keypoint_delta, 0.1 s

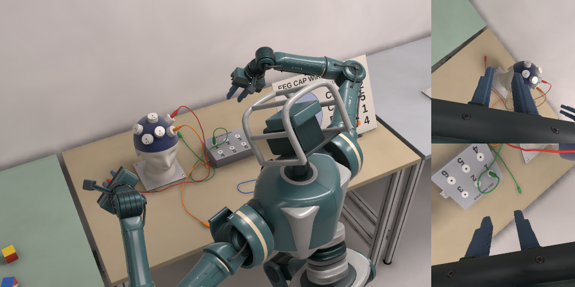R 31 1094 1511, -48 86 18, -87 -46 -16, 33. L -317 983 992, -39 42 82, 58 -58 57, 27. Base. Camera 2116, -2 66 75, 100 3 0

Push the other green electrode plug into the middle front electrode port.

R498471537501504475501501490 L500500500 B500500500
